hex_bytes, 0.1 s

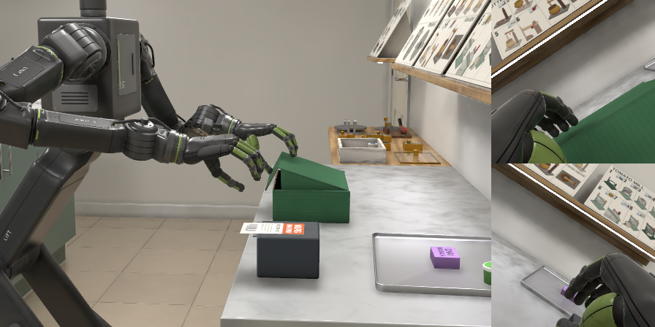R 2 269 1411, 62 77 12, 78 -63 0, 24, tips 15 27 124, 21 66 125, 4 67 125, -12 67 121, -28 69 109. L 87 297 1814, 56 80 -21, -80 59 12, 57, tips 16 -10 125, 21 -82 125, 4 -83 125, -12 -81 121, -28 -81 109. Base. Camera 415, 0 17 99, 100 0 0

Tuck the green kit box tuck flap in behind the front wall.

800800800800800800C0180080080080080080080080080080080080080080080080E7DE7DA8197D67FF72D8007C08008018207FC7FF8127FB80081A80080081A800800800800
